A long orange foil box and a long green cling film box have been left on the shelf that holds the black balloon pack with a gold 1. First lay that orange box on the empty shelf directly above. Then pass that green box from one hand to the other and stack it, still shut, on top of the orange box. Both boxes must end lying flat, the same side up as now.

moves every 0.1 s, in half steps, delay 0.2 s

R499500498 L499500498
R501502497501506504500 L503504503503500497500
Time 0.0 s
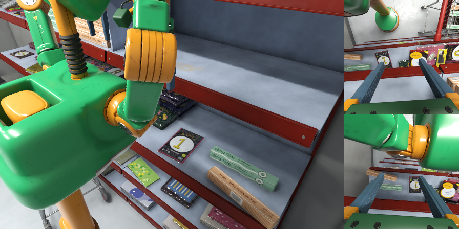C537 R490568370500600500424500565080e493535327 L434568460500600500424500565080e396534437

R504508499502514510500 L509510512508502493500
R509512501504522516500e532514495 L513514519514506491500e483514512
R510514503505526519500e549522493 L517514524517508488500e478518516
R510516505506528521500e545526490 L522514526518508485500
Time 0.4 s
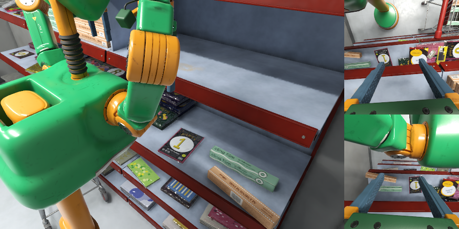C537 R491569370495600501429495570080e494535326 L435570462504600504424500566080e395534437

R510516505506530523500 L522514524517510483500
R508516505506530523500 L520512520517512483500
R505514507507528525500 L521508516518514485500
R503514509507526525500e515524484 L522506513518516485500
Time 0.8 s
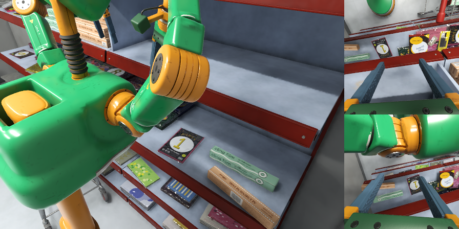C537 R493572371481598507444483581080e503540324 L439573467514598515429499570080e390538440

R504514511507524525500e513524483 L521504511517518483500
R503514514508524527500 L520502510515520484500
R502514516510524526500 L522502507515520484500
R502512518510524526500 L521500505517520483500
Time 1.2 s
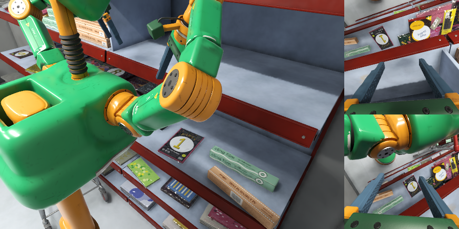C537 R495575374464592517466470589080e507546321 L444574471527593525437497578080e385542441

R501510521508524529500 L520496501518522485500
R499510522508522529500 L518496498516522486500
R498508524510520528500 L518496496516522486500
R499504528510520528500 L515494495519522487500
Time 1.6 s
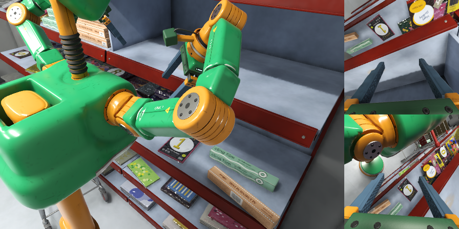C537 R495578379447579532494459591080e512555318 L450574472544584531452493587080e380547443

R498502530511520530500 L515492495519524487500
R496500531512520532500e513546495 L514492493519524487500
R497498533509518531500e498524488 L512492491519524489500
R499498532509518531500e491510488 L509492488520524491500
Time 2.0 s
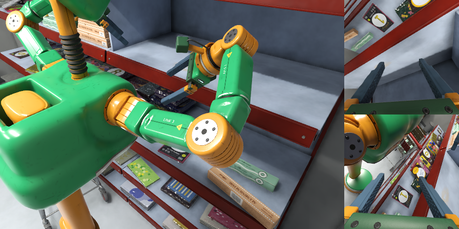C537 R495579385436562546517453587080e517566316 L454573471558575534466484593080e376553445

R498494535510518533500e490504489 L509492488520522491500
R498492535510518533500 L507492489520522491500
R500490536510516533500 L504492488520524491500
R501486538510516533500 L504492488522522490500
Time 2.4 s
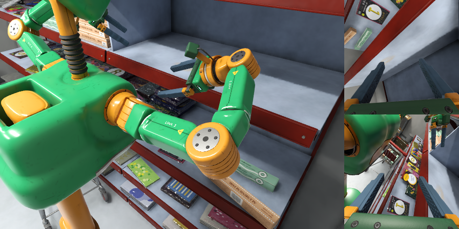C537 R495578392430544557537454581080e517570315 L456571470567566534479474594080e373559446

R499486539508516533500 L505492490523522492500
R502484540506516534500 L503494490523522494500
R502482540506514534500 L500494489523520494500
R502480540504514535500 L498494488523520494500
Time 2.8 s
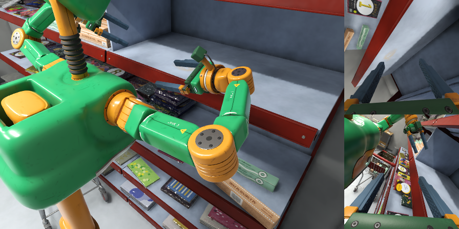C537 R495576400429522566556461573080e517571315 L457569467577556532492459591080e371567448

R502480540504514535500 L498496490526520495500
R502480540503512537500 L497498491526518497500
R504480541503512537500 L497498491526518497500
R504480541500512536500 L497498491526518497500
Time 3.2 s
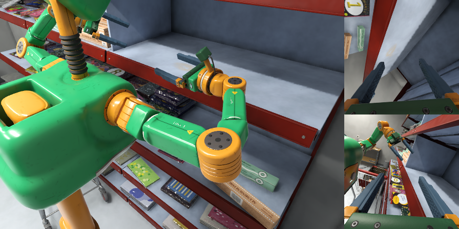C537 R495571411433499574572479566080e520574317 L458568465584545529505441580080e371576450

R504482541498512535500 L495500493526518497500
R504482539494510536500 L495502493527518499500
R502484540494510536500 L495502493527518499500
R500486540492508537500 L495504491527516499500
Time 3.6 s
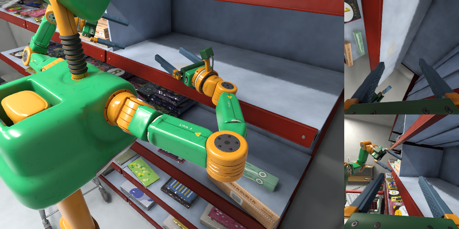C537 R496567420441483579580501560080e524580321 L457568464589538525513426566080e372584451

R500490540490508538500 L497506492528516501500
R500492540488508536500 L497506492530516500500
R500496540485506535500 L497508492530516500500
R495500540482506532500 L497508492530518500500
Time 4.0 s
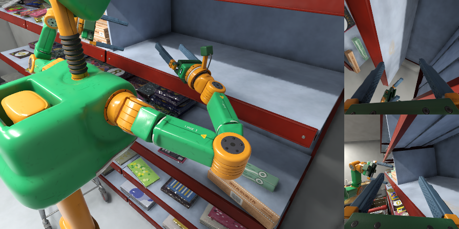C537 R496564429451474583579527555080e528586328 L456569463592533522520414546080e374591452

R492504537480506533500 L499510492530518500500
R490508536477504532500 L499510492530516500500
R487512535477504530500 L500510489530516502500
R486518531473504527500 L502510489530518502500
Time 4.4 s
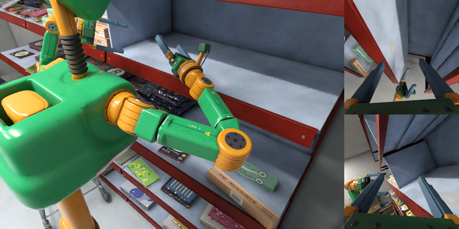C537 R495565439460475588571554547080e531591336 L456571462595528517524406523080e377599452

R482524528471504525500 L503510490530518500500
R479528525470502522500e507496538 L503510490530516500500
R478530521469502520500e505494538 L504508488530516500500
R478534516466504519500 L506508487530516500500
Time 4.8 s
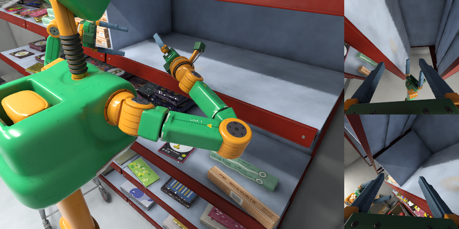C537 R491569446466487593559574532080e533590345 L457573460596525511525403497080e380604451

R479538512466506517500 L508508487529518498500
R481542505464506513500 L507506485528518496500
R482542502464506511500 L507504485528516496500
R484544497463506509500 L508504487528516496500
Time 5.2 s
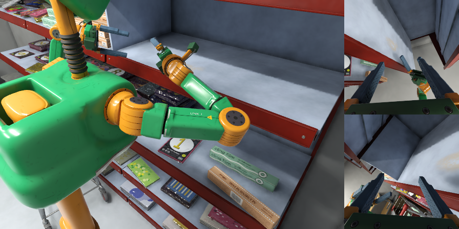C537 R487577450469507595549587510080e534589353 L459575458597522504523406473080e383608450

R488546491464508507500 L510504486528516496500
R493546486463510503500 L510502486528514494500
R498544482464510500500 L511500483528514494500
R502542476464512500500 L511498483527514492500
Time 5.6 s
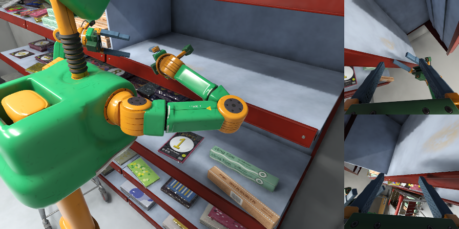C537 R484587450473531591543589483080e534584360 L461576456598519497515414451080e386612450

R507542472463514498500 L512498485526512490500
R513538470464516496500 L512496485524512491500
R516534467468518495500 L512496485524512491500
R521530463468520493500 L512494485523510492500
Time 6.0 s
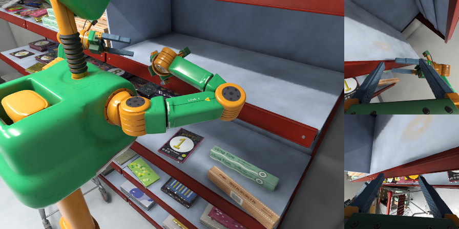C537 R485596446482555582541580455080e533579365 L463576453599515491505425434080e389615450

R524526461469520492500 L512492485522508490500
R525520463474518492500 L510492488518508491500
R523514468480516492500 L509494488514506493500
R515506477487510494500 L505496492509504495500
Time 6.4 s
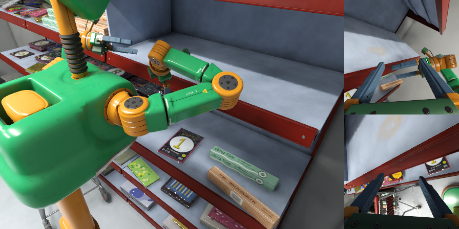C537 R489602439495571570537567435080e532573369 L466575451599511487496436423080e393616450

R507502489
R501500496497500499500 L499498496502500499500
hold
hold
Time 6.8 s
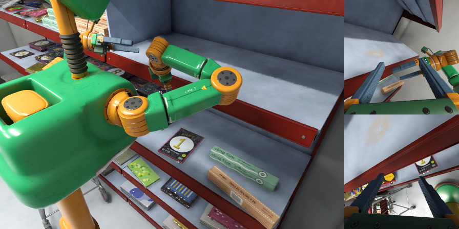C537 R492604435503578563534558426080e531571370 L467574450598508484491442419080e394617450

R499500498
hold
R499500496 L500500494
hold
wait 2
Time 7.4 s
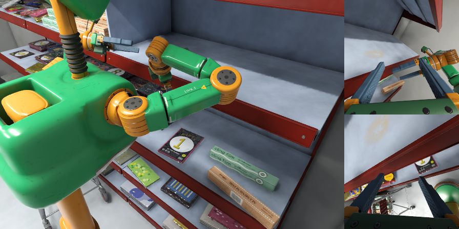C537 R492604435503578562535558426080e531570370 L467574450598508484492442419080e394617450

R501504496 L499504498
R501512496e499510498 L499512498e499510503
R499522498e499520498 L501522496e499520504
R499532498e500532500 L501530496e499530504
R499540498e500542500 L499540498e502540499
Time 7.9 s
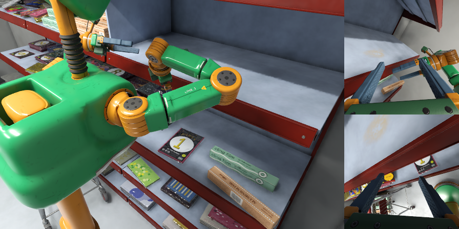C537 R492605435503578562535558426080e531571370 L467574450598508484492442419080e394618450

R499550498e502548499 L499550498e502550493
R499552496e502550499 L499552496e501550491
R501544496e500546500 L499546496e501544497
R501540496e500542500 L499542496e501540502
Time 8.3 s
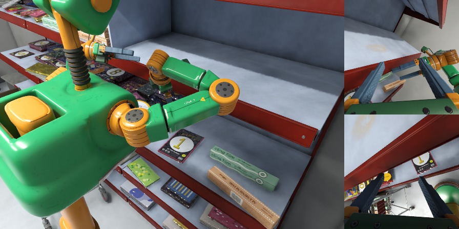C537 R492614435503578562535558426080e531580370 L467584450598508484492442419080e394627450

R499540498e500542500 L501540496e499540503
R499542498e500542500 L501542496e501540502
R499544498e500544500 L499544498e501542502
R499544496e500544500 L499544498e501542502
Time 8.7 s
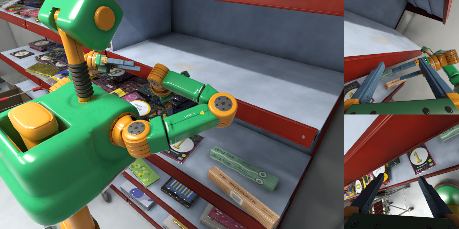C537 R492624435503578562535558426080e531589370 L467594449598508484492442419080e394637449

R499542496e500544500 L499542498e501542502
R501542497e500544500 L499542496e501540502
R501544497e500546500 L499544496e500544500
R499544498e500544500 L501544496e501542502
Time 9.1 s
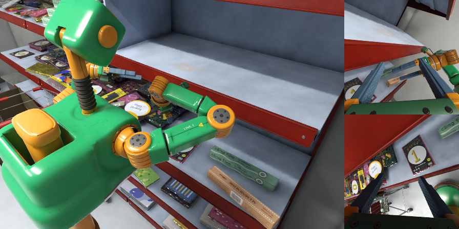C537 R492634435503578562535558426080e531599370 L467603449598508484492442419080e394646449

R499546498e500546500 L501546497e500544500
R499544496e500546500 L499544498e501542502
R499542496e500546500 L499542498e501542502
R499542498e500544500 L499542496e501542502
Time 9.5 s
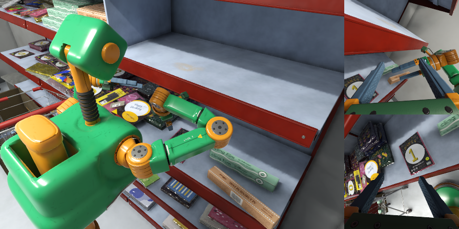C537 R492643435503578562535558426080e531608370 L467613449598508484492442419080e394656449

R499538498e500542500 L499538496e499538504
R501528497e500536500 L499530496e500530511
R499518498 L499518498e501518508
R499508498
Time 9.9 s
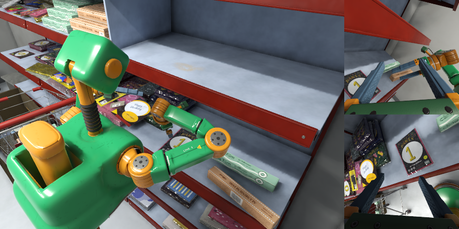C537 R492652435503578562535558426080e531618370 L467622449598508484492442419080e394665450

hold
hold
hold
R503502497500502500500 L501500496
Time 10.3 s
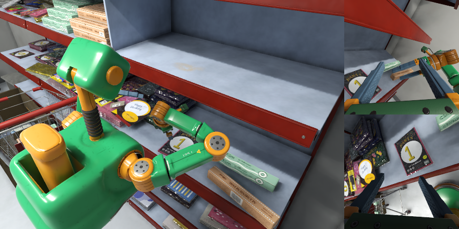C537 R492654435503578562535558426080e531620370 L467624449598508484492442419080e394667451

R514508497497510497500 L504502492504502501500
R528516496494518494500 L509504488510506503500
R541522496493526492500 L511504483511508502500
R549526493490530491500 L511504483513508502500
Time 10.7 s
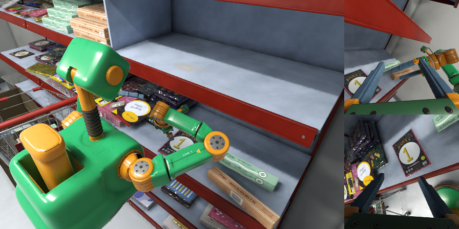C537 R493655435506579561533557424080e531620370 L467624449598508484491443418080e394667451

R550526492488532490500 L512504481514508503500
R550526492487534488500 L512506481514510503500
R550528490489534487500 L510506481514510503500
R549526489490532489500 L510504481513508502500
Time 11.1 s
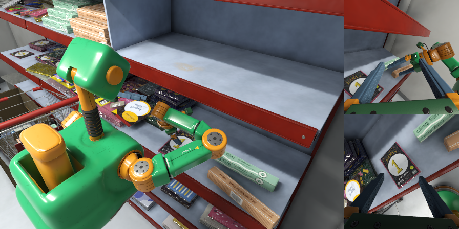C537 R504661434525583551517548414080e530620373 L471625445597513478487452413080e396665453

R546526487488532490500 L512504481513508502500
R546526487486532490500e489494521 L512504481514510503500
R546526486485532488500e485486523 L513504483514508503500
R543526484488532490500e484484521 L511506483513508502500
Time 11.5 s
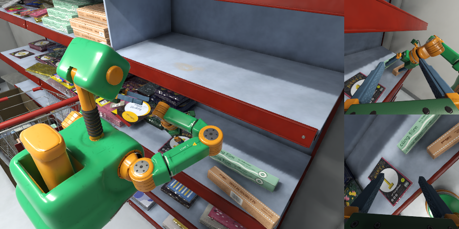C537 R515668433542584534498539408080e528621377 L473626442595518474482461410080e397663455

R541526483488532490500e484486521 L510506481513508502500
R540524481486532490500e483492523 L512504481515508501500
R540522481484532491500e482498526 L512504481515508501500
R539522479485532493500e484506525 L511504483514508503500
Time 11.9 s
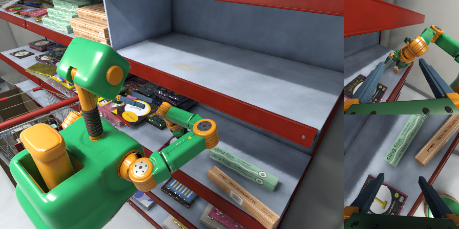C537 R525674430554583514478530407080e525618382 L476627438593523470477470407080e399660458

R536524476485530493500e485512524 L511504483514506503500
R534524475483530493500e484514525 L512504481513506502500
R533524473483530495500e482512526 L512504481513508502500
R532522471483530495500e482518526 L512506481515508501500
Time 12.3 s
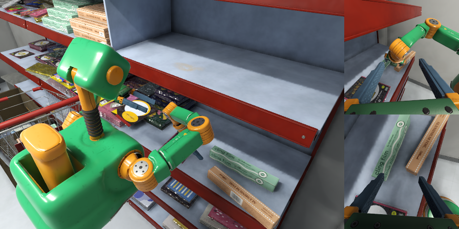C537 R533679426559580490458520411080e521619387 L479628435591528468473480406080e402657460

R529522468483530495500 L512506481515506501500
R526522467482530498500 L512504481515506501500
R523520464483530500500 L512504481514508503500
R519518465483528500500 L513504483514506503500
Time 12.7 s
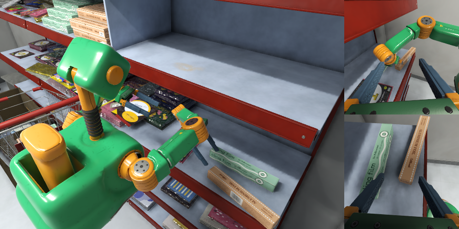C537 R540683421557576469441511420080e518623392 L481630432589532467469489406080e406654462

R514516467485522499500 L509504484513504502500
R509512473489516500500 L506502487508504499500
R505506483496510499500 L503500490504504499500
L501500496
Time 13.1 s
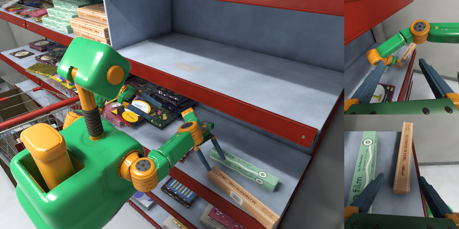C537 R545688414547570446424501434080e514631396 L484631428587538467465499406080e410651464

hold
hold
R511520483
R522540467500498500500
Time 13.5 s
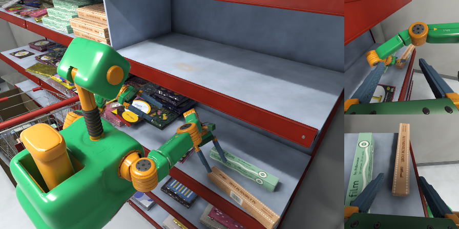C537 R545688413546569444423500437080e513633397 L485631428586538466464500407080e411651464

R526546461
R525542463
R521536469
R518532472
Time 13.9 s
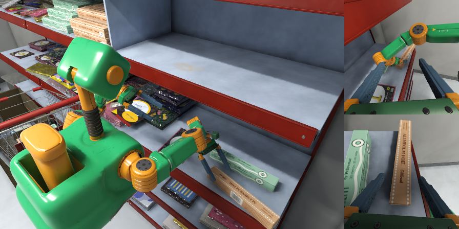C537 R549695408546569444423500436080e517635393 L485631428586538466464500407080e411651464

R515528476
R512522481
R508514487
R505510490
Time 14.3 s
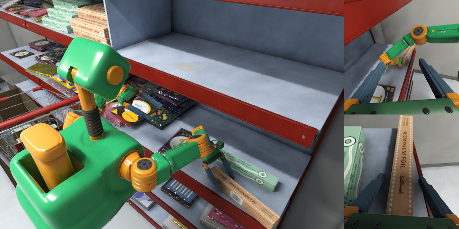C537 R554703402546569444423500436080e520639390 L485631428586538466464500407080e411651464

hold
R499500496
hold
hold
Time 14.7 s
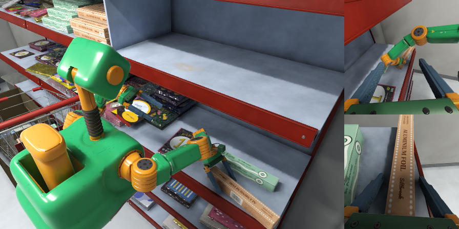C537 R555705400546569444423500436080e521640388 L485631428586538466464500407080e411651464

R499500498
hold
R499500498500498500460
R497500499500498500460
R497498497500500500460
R499498496500500500460
R499500498500500500490
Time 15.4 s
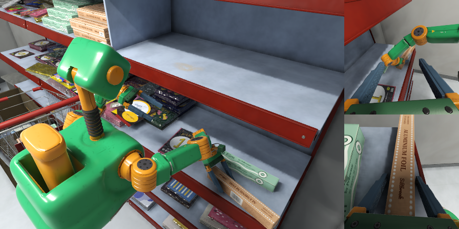C537 R555705400547569445424500436054e521640388 L485631428586538466464500407080e411651464

R499500498500500500490
R497498499500500500490
hold
hold
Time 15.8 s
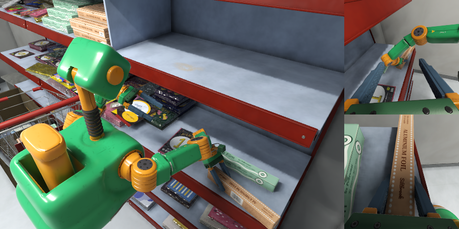C537 R555705400546569445423500436043e521640388 L485631428586538466464500407080e411651464

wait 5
R497498497
hold
hold
hold
